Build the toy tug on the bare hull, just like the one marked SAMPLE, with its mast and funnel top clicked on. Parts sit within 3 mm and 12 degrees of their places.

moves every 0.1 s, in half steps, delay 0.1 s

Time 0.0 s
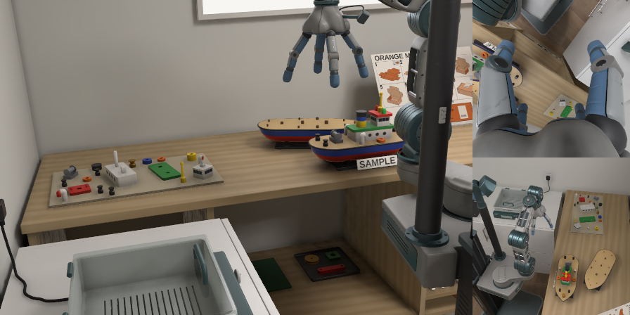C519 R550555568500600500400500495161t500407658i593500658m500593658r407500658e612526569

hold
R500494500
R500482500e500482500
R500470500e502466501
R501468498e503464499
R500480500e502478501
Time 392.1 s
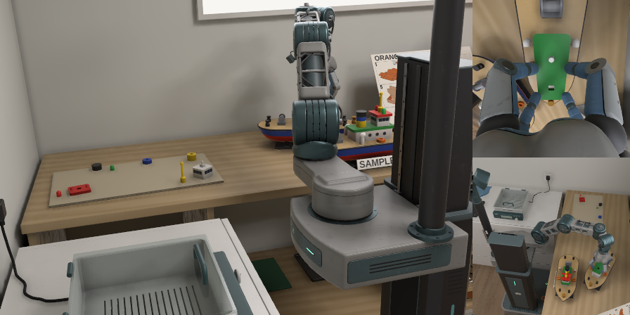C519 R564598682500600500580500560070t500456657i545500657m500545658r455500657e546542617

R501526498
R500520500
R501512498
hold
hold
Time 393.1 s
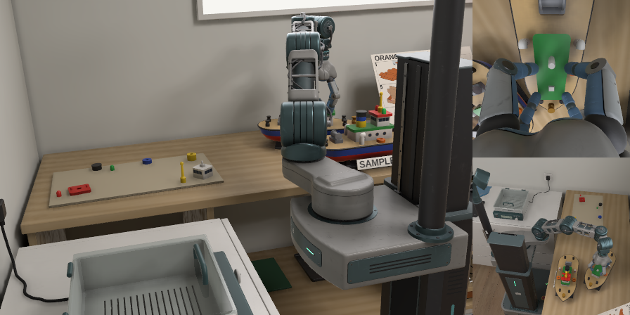C519 R564605682500600500580500560070t500456657i545500657m500545658r455500657e542548619

R498506499
hold
hold
hold
Rt500505499i491500498m500491498r508500498
Rt500498500i499500499m500500499r500500499
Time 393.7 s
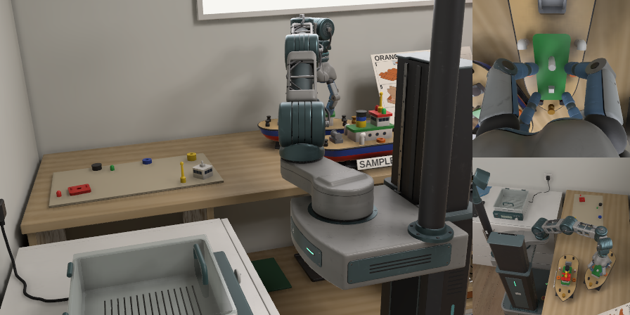C519 R564605682501600500580499560070t500456657i546500657m500545657r455500657e542549619

Rt500494500i505500500m500505500r494500500
Rt500493500i506500500m500506500r493500500
Rt500493501i507500501m500507501r493500501
Rt500497501m500506501r497500501
Ri501500500m500502500
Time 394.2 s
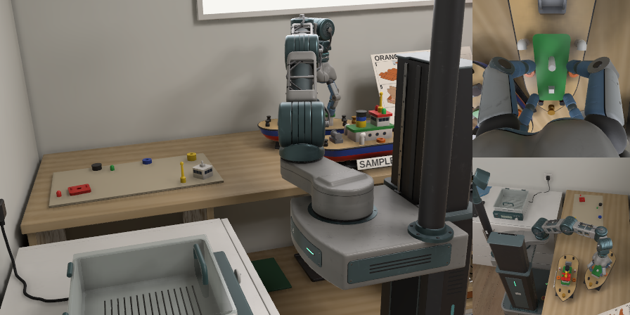C519 R564606682500600500580500560085t500448658i552500658m500552658r448500658e542549619

Rt500501500
Ri499500500m500499500
Rm500499500
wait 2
R500480500
R500464500
R503472499
hold
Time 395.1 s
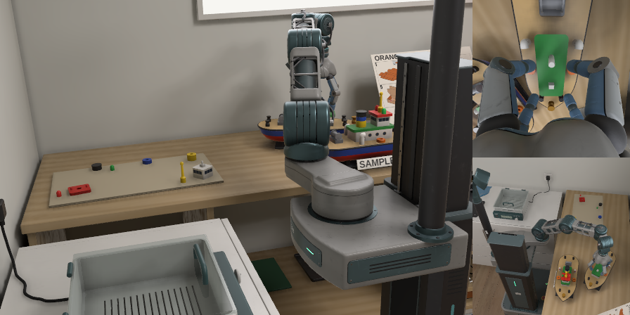C519 R564601682501600500580500560084t500449658i551500658m500551658r449500658e543545618

R497498501
hold
R501496498t500506500i494500500m500494500r507500500
R494482499500498500500t500512500i488500500m500488500r513500500
R481466497500496500500t500512500i488500500m500488500r513500500
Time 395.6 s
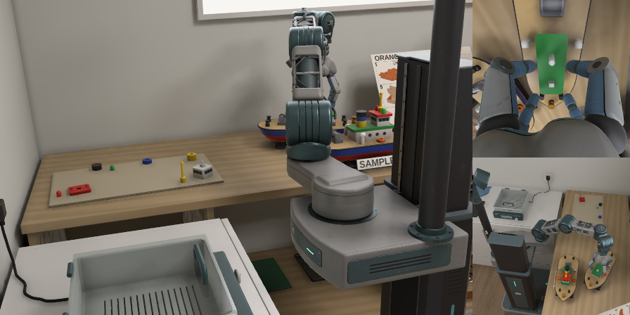C519 R564600682500600500580500560078t500452658i549500658m500549658r451500658e544544617

R458458486500490500500t500513500i488500500m500487500r513500500
R432460478500486500500t500513500i488500500m500487500r513500500
R403468474500480500500t500503499i498500499m500497499r503500499
R387480469499474502500t500508497i488500496m500488496r513500496
R379490467499472502500t500503500i495500500m500495500r504500500
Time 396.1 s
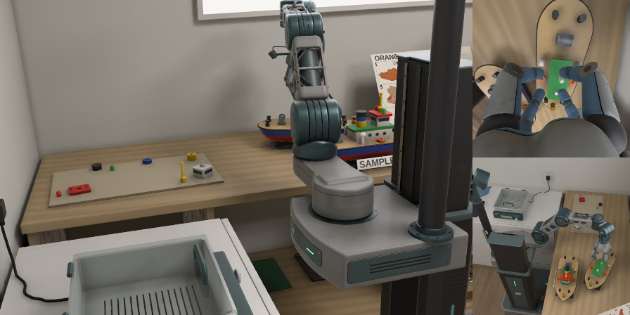C519 R547591677501600500572499570047t500468657i534500657m500533657r468500658e541534609

R377500466500472500500i497500501m500497501
R380508465500472500500i499500502m500500502
R381512464500474500500t500507497i489500496m500489496r512500495
R381518464498474499500t500501500i499500500m500499500r500500499e424514481
R381520464498474499500r498500500e427516483
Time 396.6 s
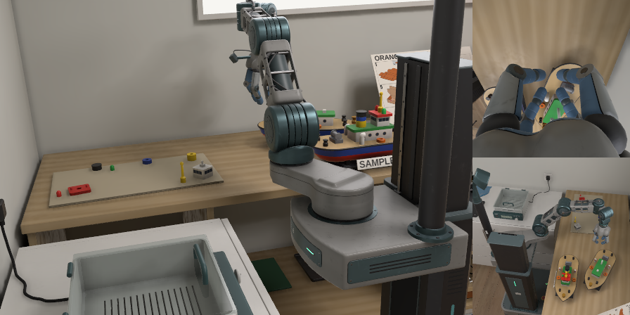C519 R511592667500600500549500587029t500476656i523500655m500523656r478500655e514536601

R381526466500474500500e425520483
R381528466500474500500t500498501e425528479
R381532466500476500500t500499500r499500501e427532480
R386536467500478500500
R388544468500478500500
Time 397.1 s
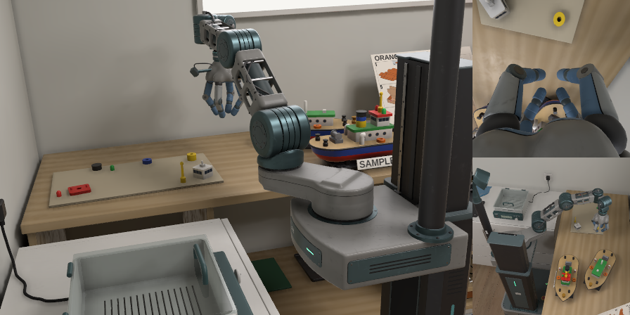C519 R482599659500600500530500595036t500472658i528500657m500527657r472500657e498542597

R393552470500478500500
R411556476500482500500
R431556480500488500500
R457550487501492503500
R478542495
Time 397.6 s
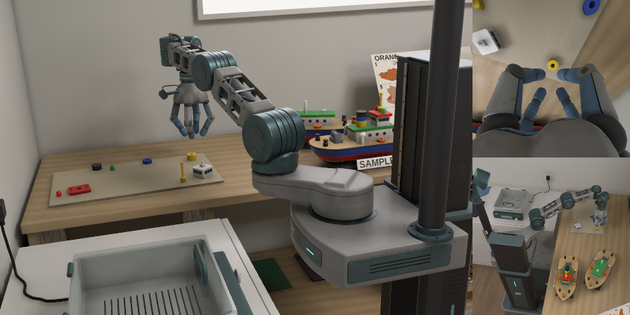C519 R458614652500600500514500599037t500472657i528500657m500528657r472500658e480558593

R494524499500498500500
R498508499
R500500500
hold
hold
R500514500
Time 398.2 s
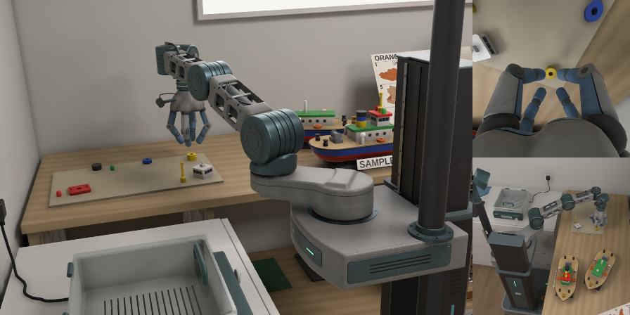C519 R457618652500600500513500599037t500472657i528500657m500528657r472500658e478561593

R500530500
R500544500
R500548500
R501542498
R501530498
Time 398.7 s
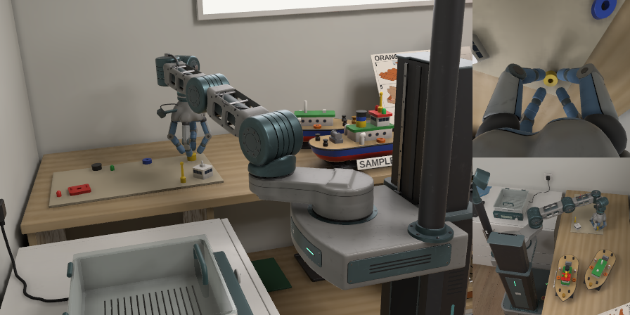C519 R457628652500600500513500599037t500472657i528500657m500528657r472500658e477572593

R500516500
hold
hold
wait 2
Rt500512500i489500500m500488500r512500500
hold
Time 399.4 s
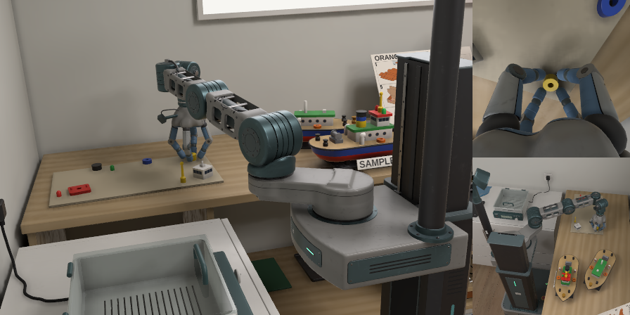C519 R457630652500600500513500599036t500472657i528500657m500527657r472500658e476574593

Rt500511500i488500500m500489500r512500500
Rt500501498i497500498m500496497r504500497
Rt500505495i492500494m500490493r510500493
Rt500509493i486500491m500484490r515500490
Rt500509495i487500493m500485492r514500492
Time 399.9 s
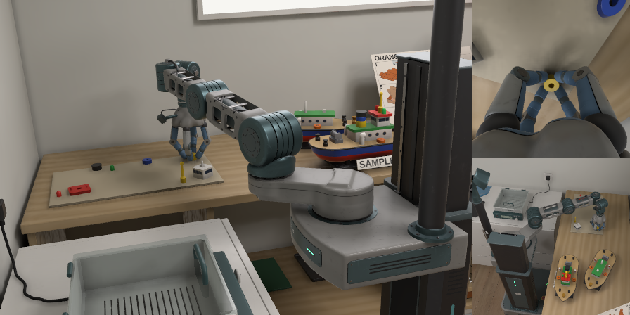C519 R457630652500600500513500599023t500479657i521500657m500521657r479500657e476574593

hold
hold
R506482501500502500500
R518464505500504500500
R542450514500508500500
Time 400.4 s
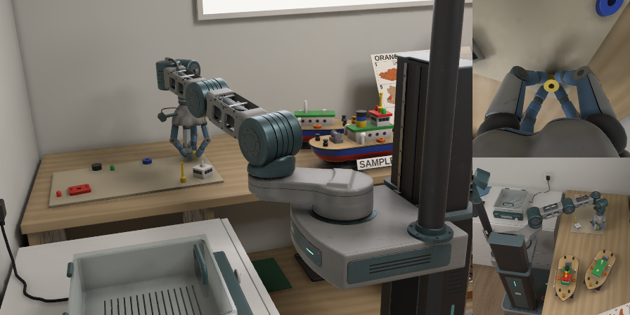C519 R458626652500600500514500599023t500480656i521500657m500521657r479500657e477570593

R565444522500512500500
R588440531500516500500
R602438534500520500500
R610440536500522500500
R612444537500522500500
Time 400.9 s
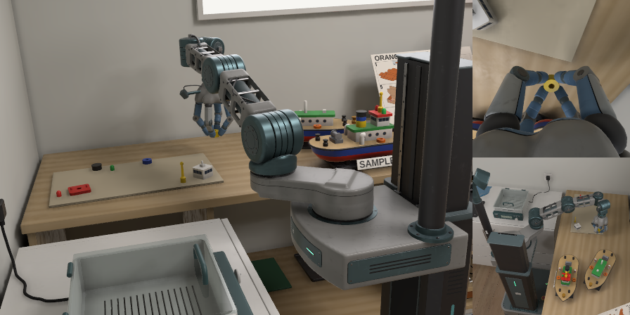C519 R479612659500600501527500596023t500480656i521500657m500521657r479500657e488558597

R612448537498522499500
R613452540498522499500
R615454541500524500500
R616456539500524500500
R616458539500524500500
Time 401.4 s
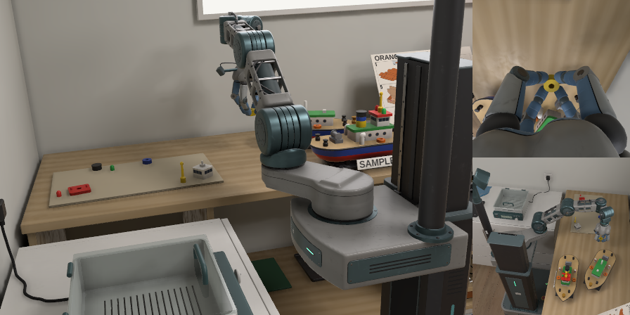C519 R510599670500600500547500588023t500480656i521500657m500521657r479500657e508544604

R617462540502524501500
R616468539501522503500
R609472538501520503500e621480517
R603482537502520501500e620488514
R593488533501518503500e597504519
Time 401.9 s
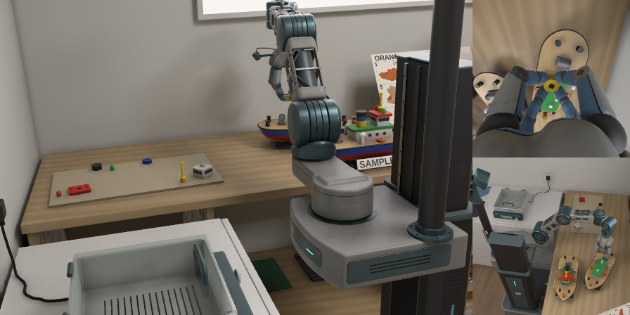C519 R540592679501600500564500577023t500480656i521500657m500521657r479500657e537535609

R565496527501512503500e555516524
R539508521500508500500e518520521
R517510514e499514513
R506504506e496506507
Rt500507497r513500494e499500502
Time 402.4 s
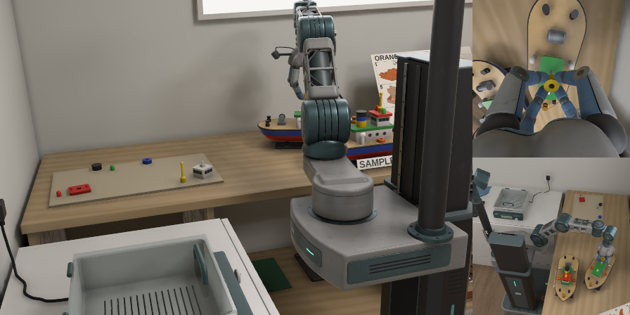C519 R552593684500600500571500571023t500480656i521500657m500521657r479500657e550537613

hold
hold
R498502499
hold
R498504499e486504504
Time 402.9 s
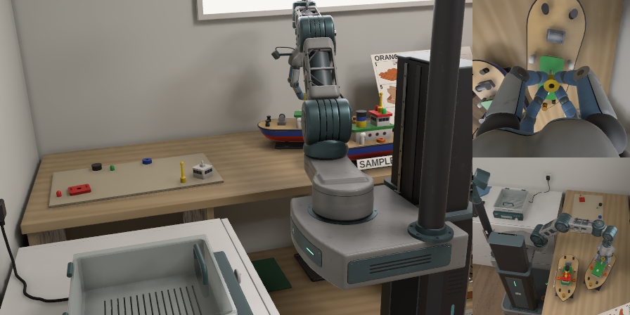C519 R553593684500600500571500571023t500479656i521500657m500521657r479500657e550537613

R500508500e477508508
R498510499e478508506
R500510496e482506504
R500510496e485506503
R499512497
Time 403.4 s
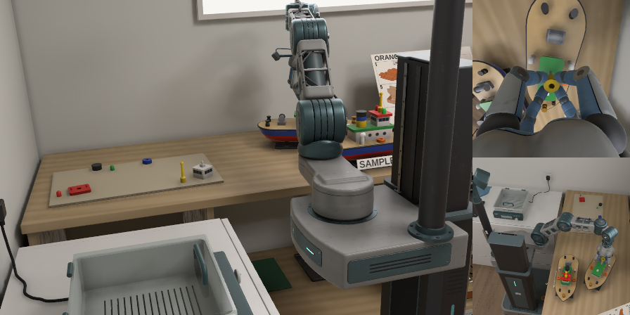C519 R553594684500600501571500571023t500480656i521500657m500521657r479500657e545539615

hold
hold
hold
R500506500
R500500500
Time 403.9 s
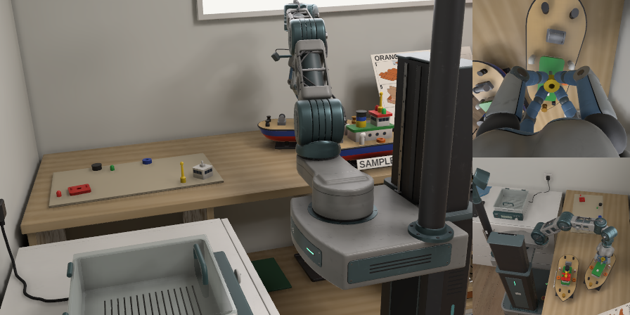C519 R552594684500600501571499571022t500480656i521500657m500521657r480500656e545538614

R499498502
R499492502
hold
hold
hold
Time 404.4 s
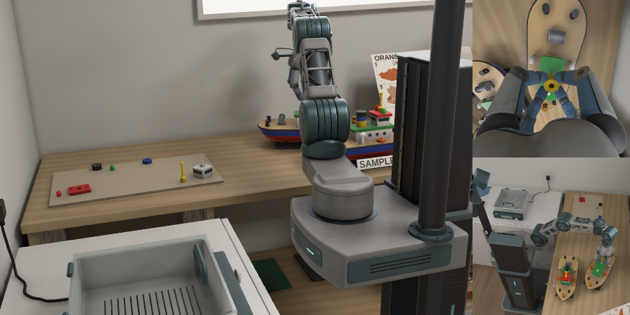C519 R552594684500600500571500571023t500479656i521500657m500521657r479500657e547537614

hold
hold
R500500500
R499502502
R502506501
R502508501
